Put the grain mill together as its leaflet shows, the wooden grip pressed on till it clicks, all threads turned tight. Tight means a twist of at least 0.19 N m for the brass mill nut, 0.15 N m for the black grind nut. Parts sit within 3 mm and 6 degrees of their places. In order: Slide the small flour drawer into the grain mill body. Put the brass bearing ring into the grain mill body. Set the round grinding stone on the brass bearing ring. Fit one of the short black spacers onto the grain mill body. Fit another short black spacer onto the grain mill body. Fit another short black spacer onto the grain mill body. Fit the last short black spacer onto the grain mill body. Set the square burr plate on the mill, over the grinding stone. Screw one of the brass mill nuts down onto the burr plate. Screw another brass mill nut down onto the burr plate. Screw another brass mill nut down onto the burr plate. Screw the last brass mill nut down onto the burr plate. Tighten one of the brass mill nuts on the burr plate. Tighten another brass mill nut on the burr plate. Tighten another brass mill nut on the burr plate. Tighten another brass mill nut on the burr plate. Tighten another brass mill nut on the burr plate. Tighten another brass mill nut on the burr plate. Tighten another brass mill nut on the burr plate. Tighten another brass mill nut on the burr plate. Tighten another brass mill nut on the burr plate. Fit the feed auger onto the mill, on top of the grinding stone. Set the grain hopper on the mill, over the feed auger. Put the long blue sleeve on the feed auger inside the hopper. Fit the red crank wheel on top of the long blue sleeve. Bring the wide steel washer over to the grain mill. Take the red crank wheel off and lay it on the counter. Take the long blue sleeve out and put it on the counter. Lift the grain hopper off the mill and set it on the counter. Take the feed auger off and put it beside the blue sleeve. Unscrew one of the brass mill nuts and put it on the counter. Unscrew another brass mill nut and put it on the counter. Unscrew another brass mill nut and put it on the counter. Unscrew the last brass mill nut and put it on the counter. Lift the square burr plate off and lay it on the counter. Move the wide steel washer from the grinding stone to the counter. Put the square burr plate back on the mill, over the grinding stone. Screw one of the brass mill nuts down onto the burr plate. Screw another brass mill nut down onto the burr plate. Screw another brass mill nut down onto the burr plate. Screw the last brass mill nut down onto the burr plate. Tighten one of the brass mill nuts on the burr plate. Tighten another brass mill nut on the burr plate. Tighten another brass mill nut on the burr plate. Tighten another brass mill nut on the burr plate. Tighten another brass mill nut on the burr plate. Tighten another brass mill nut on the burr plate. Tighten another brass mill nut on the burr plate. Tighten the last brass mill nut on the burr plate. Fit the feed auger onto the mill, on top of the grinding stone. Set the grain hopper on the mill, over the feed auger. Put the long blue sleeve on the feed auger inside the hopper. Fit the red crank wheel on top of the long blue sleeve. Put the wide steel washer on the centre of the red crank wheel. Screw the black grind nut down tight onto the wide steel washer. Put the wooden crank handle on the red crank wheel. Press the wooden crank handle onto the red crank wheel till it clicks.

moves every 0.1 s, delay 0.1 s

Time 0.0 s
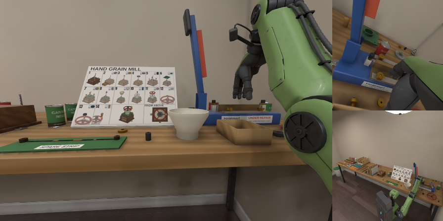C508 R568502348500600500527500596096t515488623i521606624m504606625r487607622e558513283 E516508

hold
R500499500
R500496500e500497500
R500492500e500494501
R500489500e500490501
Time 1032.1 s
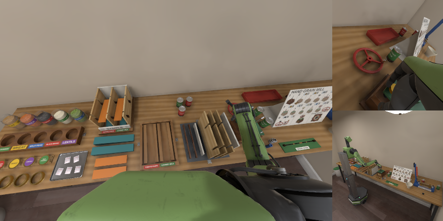C558 R621668340500600499591500542021t515522624i515575626m506543574r490540566e593619256 E500558

R495501486500503500500i500495499
R501500484500506500500
R507500484500508500500i498498500
R512501489500509500500
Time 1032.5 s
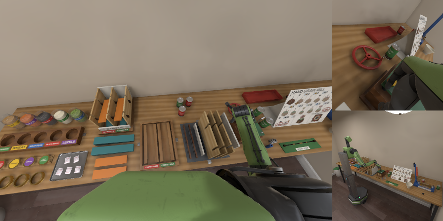C558 R620668335500600500593500537017t515522624i516565624m506543574r490540566e595620250 E500558

R515502496499509500500i498505501
R515501504499506500500i498506501
R512501510i499508501
R508501514500499500500i499508501
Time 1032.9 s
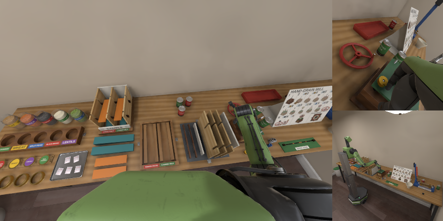C558 R624668334500600499596500529017t515523624i515567625m506543574r490540566e595619252 E500558

R502500517501495500500i499505501
R496499516501493500500i500501500
R491499511500492500500i501498500
R488499505500493500500i501497499
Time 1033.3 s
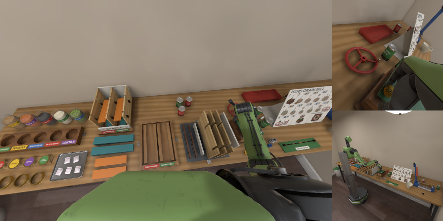C558 R624669339500600500594500535022t515523624i514576626m506543574r490540566e594618256 E500558

R487499499500494500500i501496499
R489500493i500496499
R492500489i500497500
R496501486500503500500
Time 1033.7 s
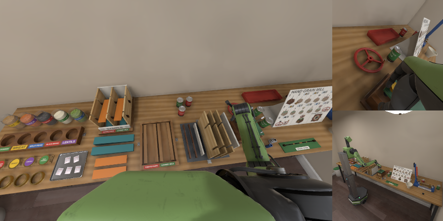C558 R619668338500600500591500542019t515522624i516570625m506543574r490540566e593620253 E500558

R501500485500506500500i499499500
R507501486500508500500i499502500
R512501491500509500500i498504501
R514501498499508500500i498505501
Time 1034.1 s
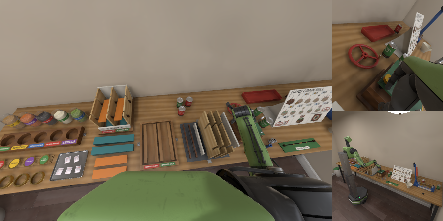C558 R621668334500600500594500535017t515522624i516566624m506543574r490540566e595620251 E500558

R514501505499506500500i499506501
R511501510i500504500
R507500513500499500500
R501499514501495500500
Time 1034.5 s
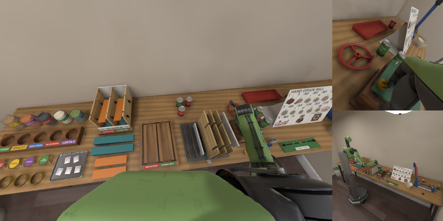C558 R625669335500600499596501528021t515523624i514574626m506543574r490540566e595618253 E500558

R495499514500492500500
R491499511500492500500i501496500
R488499505500493500500i501495500
R487499498501494500500i500495500
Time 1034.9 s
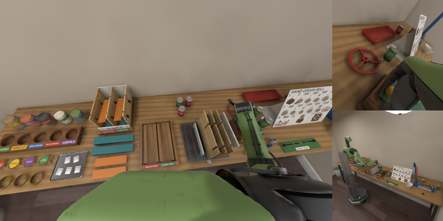C558 R623668340500600499593501538021t515523624i515574626m506543574r490540566e593619257 E500558

R488500493i500496500
R492500489i500497500
R496501486499503500500
R502500486499506500500i499500500
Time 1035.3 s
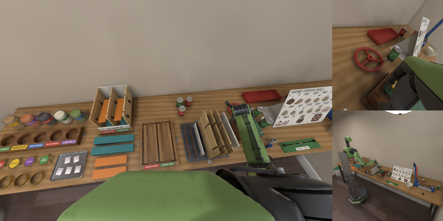C558 R619668338500600500591500541018t515522624i516568626m506543574r490540566e593620253 E500558

R507501488500508500500i499502500
R511501492500509500500i498504500
R514501497500508500500i498506500
R514501504500506500500i499507500
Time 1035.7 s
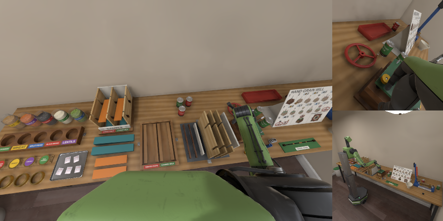C558 R622668333500600500595500531017t515523624i515566625m506543574r490540566e595619251 E500558

R512500510i499506500
R506499513500498500500i500504500
R503499514500496500500i500501501
R506500510500499500500
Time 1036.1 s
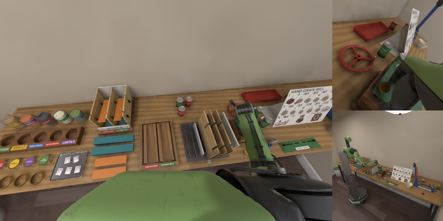C558 R625669337500600500595500530022t515523624i514576625m506543574r490540566e594618254 E500558

R509499505500502500500i501497500
R507499501i501496500
hold
R501500500i500498500
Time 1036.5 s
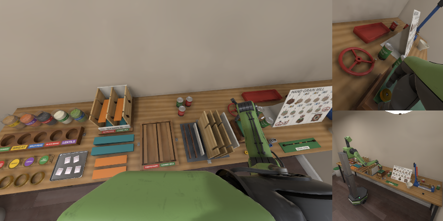C558 R628668339500600499596500529020t515522624i515572626m506543574r490540566e594617258 E500558

hold
hold
Rt500504501i500494500
hold
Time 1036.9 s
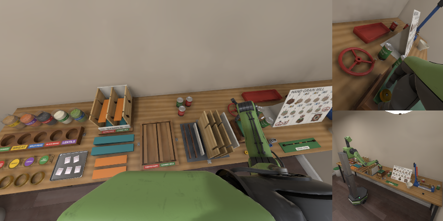C558 R629669339500600500596500529020t515523624i515571626m506543574r490540566e595617258 E500558

Rt500504500i500494499
Rt500506500i500493500
Rt500506500
Ri500495500
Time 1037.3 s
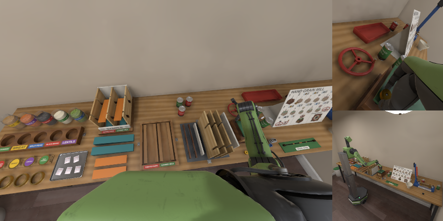C558 R628668339500600500596500529010t515528625i515564626m506543574r490540566e595617258 E500558

Rt500503498i500496498r500500499
Rt500508497i501491497m500500498r500500498
Rt501512496i502488496m500500497r500500497
Rm500500497r500500497
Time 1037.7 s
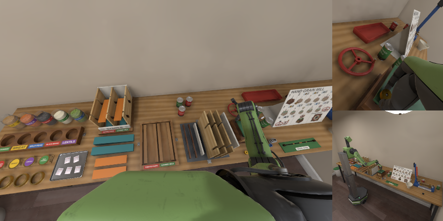C558 R628669339500600500596500529009t515529624i515562625m506543573r490540565e595617258 E500558

Rt501512497m500500497r500500497
Rm500500497r500500497
Rm500500497r500500497
hold
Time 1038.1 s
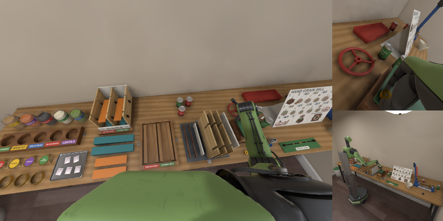C558 R629669339500600500596500529009t515529624i515562625m506543570r490540561e595617258 E500558

Rm500500497r500501497
R500499500
R500498500
R500497500t502512497m500500497r500501498
R499497500
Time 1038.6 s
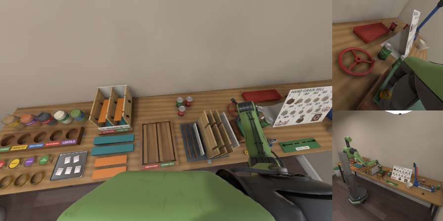C558 R629668339500600500596500529009t515529624i515562625m506544566r490541558e595617258 E500558

R499496500500500500500
R500496500m500501498r500502499
R500495500
R499495501500500500500
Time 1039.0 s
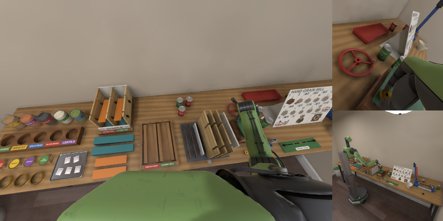C558 R628667339500600499596500529009t515529624i515562625m506544564r490542556e595617258 E500558

R499495501
R499497500500500500500
hold
hold
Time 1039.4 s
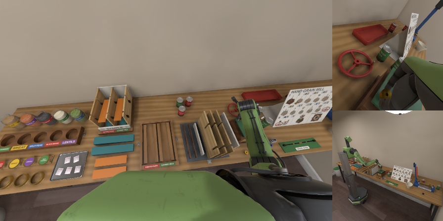C558 R628665339501600499596499528009t515529624i515562625m506545563r490544555e595617258 E500558

R500499500
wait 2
R500491500500503500500
R500479500500507500500
R500465501500512500500
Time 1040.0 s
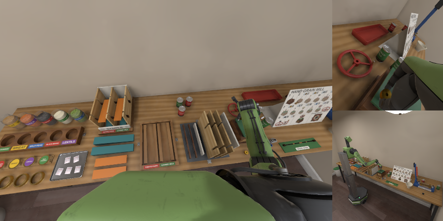C558 R628664339501600499596499527009t515529624i515562625m506545563r490544555e596617258 E500558

R500456500499514500500
R501454500499514500500
R501458500500511500500
R500472500500507500500
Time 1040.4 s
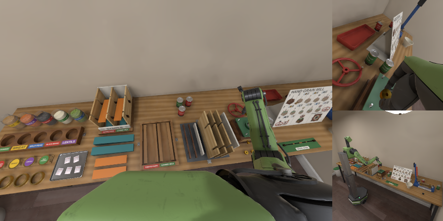C558 R629647339501600499600499509009t515529624i515562625m506545563r490544555e598613264 E500558

R500487499
hold
hold
hold
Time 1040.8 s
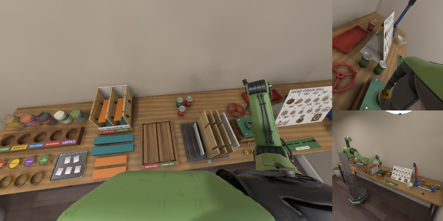C558 R629640339501600499600499503009t515529624i515562625m506545562r490544555e599610267 E500558

hold
B500500501
B500500507
B500500516
B500500527
R498500501 B500500536
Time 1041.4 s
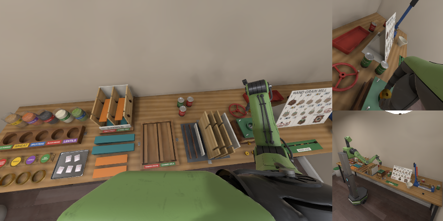C558 R628640339501600499600499503009t515529624i515562625m506545562r490544555e599610267 E500558

B500500545
B500500553
R499499501 B500500561
B500500568
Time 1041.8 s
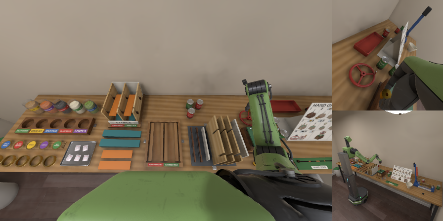C558 R628640339500600499600500503009t515529624i515562625m506545562r490544555e599610267 E500558

B500500573
B500500578
R499500500500500500500 B500500581
B500500583
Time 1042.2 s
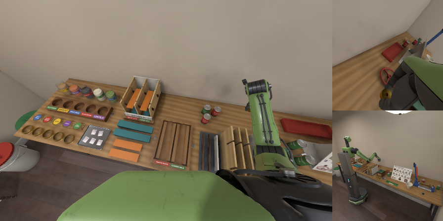C558 R628640340500600499600500503009t515529624i515562625m506545562r490544555e597610270 E500558

B500500584
B500500584
B500500582
B500500579
